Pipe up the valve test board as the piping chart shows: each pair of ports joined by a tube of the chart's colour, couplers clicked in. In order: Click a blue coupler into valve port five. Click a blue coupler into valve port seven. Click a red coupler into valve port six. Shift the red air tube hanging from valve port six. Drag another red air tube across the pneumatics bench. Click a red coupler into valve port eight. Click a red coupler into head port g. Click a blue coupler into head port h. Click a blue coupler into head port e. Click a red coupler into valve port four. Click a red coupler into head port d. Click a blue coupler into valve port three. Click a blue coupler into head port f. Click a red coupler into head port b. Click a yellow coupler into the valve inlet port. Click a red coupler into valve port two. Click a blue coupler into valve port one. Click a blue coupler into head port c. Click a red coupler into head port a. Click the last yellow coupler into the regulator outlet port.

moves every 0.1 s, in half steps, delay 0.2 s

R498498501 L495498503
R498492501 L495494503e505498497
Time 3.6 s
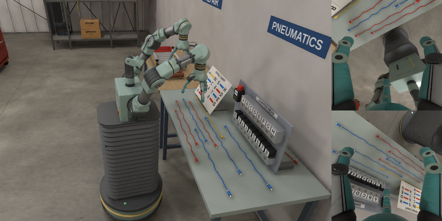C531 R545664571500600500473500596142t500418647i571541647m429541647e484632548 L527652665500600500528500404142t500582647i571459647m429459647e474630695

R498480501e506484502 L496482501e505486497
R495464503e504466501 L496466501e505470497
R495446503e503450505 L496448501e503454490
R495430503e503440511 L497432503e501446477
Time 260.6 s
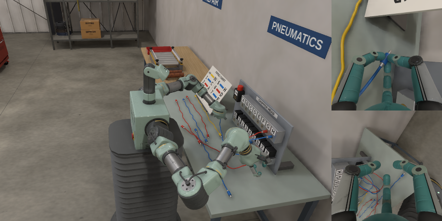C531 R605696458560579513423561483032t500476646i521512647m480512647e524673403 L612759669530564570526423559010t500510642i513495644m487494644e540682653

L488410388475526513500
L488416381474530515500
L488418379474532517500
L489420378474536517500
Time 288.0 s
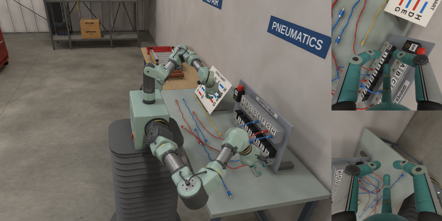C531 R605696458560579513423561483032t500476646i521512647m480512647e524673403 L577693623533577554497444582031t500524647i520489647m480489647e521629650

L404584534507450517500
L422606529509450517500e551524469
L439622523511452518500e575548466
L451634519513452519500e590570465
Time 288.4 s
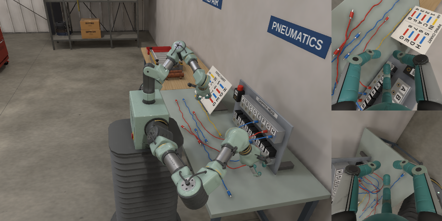C531 R605696458560579513423561483032t500476646i521512647m480512647e524673403 L560703629510577563481439577031t500524647i520489647m480489647e522627646

L460638515513454519500e596588466
L464640514511456520500e590608477
L464642514509458519500e581630495
L464644516507462519500e564652515
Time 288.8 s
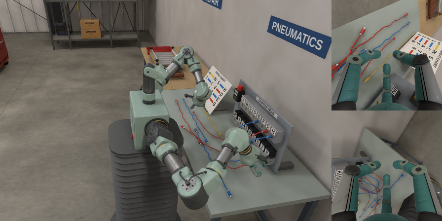C531 R605696458560579513423561483032t500476646i521512647m480512647e524673403 L552723632485572568469432566031t500524647i520489647m480489647e536639641

L465644519507464519500e550658521
L469634520506470516500e532656526
L471620520504476514500e514638529
L476594518
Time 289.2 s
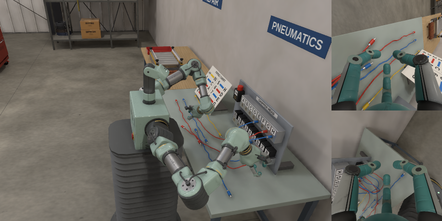C531 R605696458560579513423561483032t500476646i521512647m480512647e524673403 L546746634463566565463425555031t500524647i520489647m480489647e545662643

L480568517e495582524
L488540511500498500500
L494520507
hold
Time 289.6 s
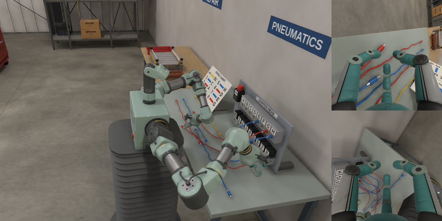C531 R605696458560579513423561483032t500476646i521512647m480512647e524673403 L543761637455563563463422551031t500524647i520489647m480489647e545677647

hold
hold
hold
hold
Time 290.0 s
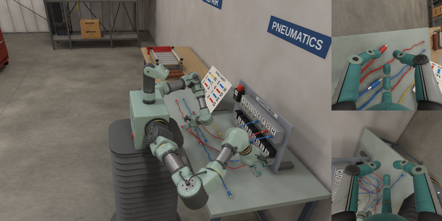C531 R605696458560579513423561483032t500476646i521512647m480512647e524673403 L543763638455563563463423551031t500524647i520489647m480489647e545678647

hold
L497498503
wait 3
L487508515
L477520527e478530531
L469532539498498499500e466546544
L469538541e464554543
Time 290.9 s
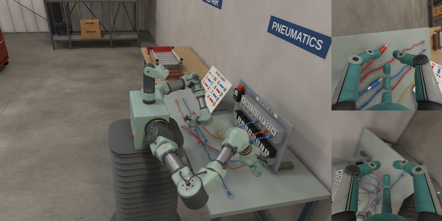C531 R605696458560579513423561483032t500476646i521512647m480512647e524673403 L542763639455563563463423551031t500524647i520489647m480489647e544679649

L473538534
L480534523t500499499i498501499m502501499
L488528511t500495499i494503498m506503498
L494522505t500497500i497502500m503502500
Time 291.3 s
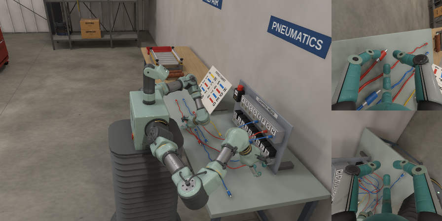C531 R605695458560579513423561483032t500476646i521512647m480512647e524673403 L537770645454564562462423551030t500523647i520489647m480489647e539686655

L497516503t500498499i497501499m503501499
L499512502t500493497i491505496m509505496
Lt500498499i498501499m502501499
Lt500495499i493504497m507504497
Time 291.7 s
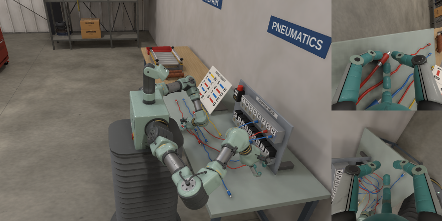C531 R605696458560579513423561483032t500476646i521512647m480512647e524673403 L537773645454564562462423551022t500520646i516491646m484491646e538689655

Lt500492497i487507493m513506493
Lt500493497i488505494m512505494
Lt500494497i487505493m513505493
Li485505492m515505492
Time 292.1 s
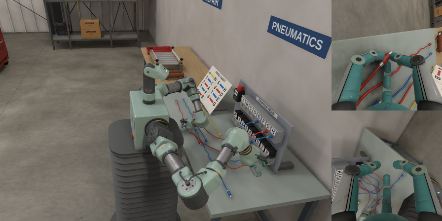C531 R605696458560579513423561483032t500476646i521512647m480512647e524673403 L537774645454564562462423551011t500511643i513496644m487495644e538690655

L496490501t500496498
L496480501
L498466501
L498456501
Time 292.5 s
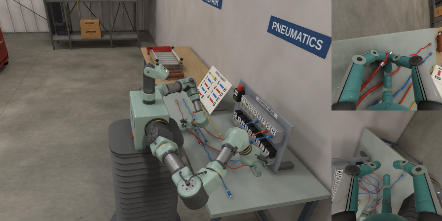C531 R605696458560579513423561483032t500476646i521512647m480512647e524673403 L537773645454564562462423551010t500511642i513496644m487496644e538689655

L499450502i485504492
L498450501
L498464501
hold
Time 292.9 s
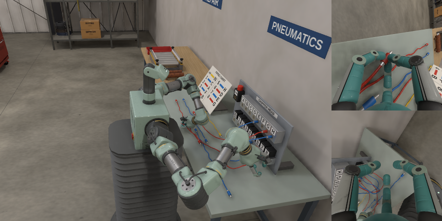C531 R605696458560579513423561483032t500476646i521512647m480512647e524673403 L537766645454564562462423552009t500511642i513496644m487496644e538683656

Lm515504492
L497496503
Li484504492
hold
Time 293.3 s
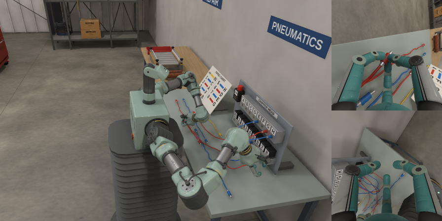C531 R605696458560579513423561483032t500476646i521512647m480512647e524673403 L537764645454564562462423551009t500510642i513496644m487496644e538680656

L498498501m516504492
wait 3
Lt500497499i484503492
hold
L500488500
L503464497e501476498
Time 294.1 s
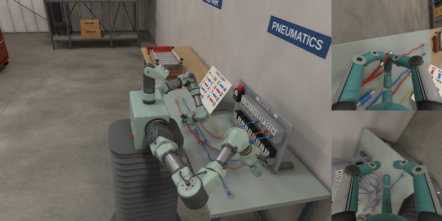C531 R605696458560579513423561483032t500476646i521512647m480512647e524673403 L537764645454564562462423551009t500510642i513496644m487496644e538680656

L515438484500508500500e512454483
L537418461500520500500e526438462
L555412441502536501500e542432437
L567414430502544501500m517503491
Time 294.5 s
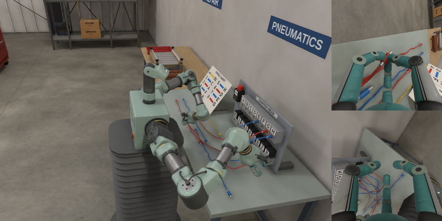C531 R605696458560579513423561483032t500476646i521512647m480512647e524673403 L539757643456564563464423553009t500510642i513496644m487495644e539675654

L570420427504550501500
L569426431502550501500
L564432434502552501500i483503491
L560438439502552501500t500498499
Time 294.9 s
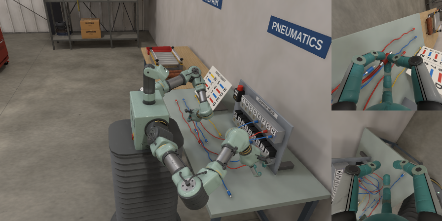C531 R605696458560579514423561483032t500476646i521512647m480512647e524673403 L552743631476563574480422560009t500510642i513496644m487495644e546664642

L558440440502552501500e521466444
L557442442502550499500
L555444443502550499500
L554446445502552499500
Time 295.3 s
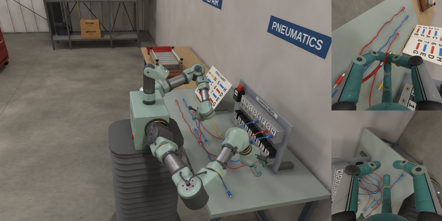C531 R605696458560579513423561483032t500476646i521512647m480512647e524673403 L561734623494562578496422562009t500510642i513495644m487495644e550657633

L552446447502552501500e503470468
L551446449502552501500e500470473
L551444449502552499500
L551446449501552498500
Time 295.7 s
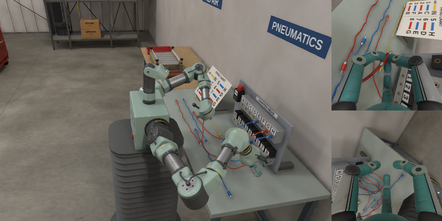C531 R605696458560579513423561483032t500476646i521512647m480512647e524673403 L571726614516561577513421560009t500510642i513495644m487495644e550652627

L553446449501552498500e495482494
L553446449501552498500e495492503
L553444449501552498500e495498509
L553444449501552498500e494502513
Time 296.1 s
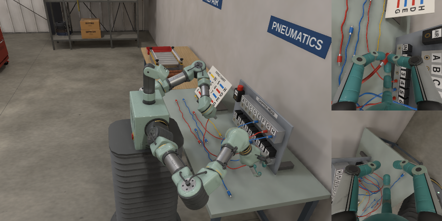C531 R605696458560579513423561483032t500476646i521512647m480512647e524673403 L581717604540561569531420552009t500510642i513495644m487495644e550649625

L555444448501552498500i482502491e498516520
L557446448501552498500e501536530
L564450448501552498500e507554533
L573454451501552496500e509566534
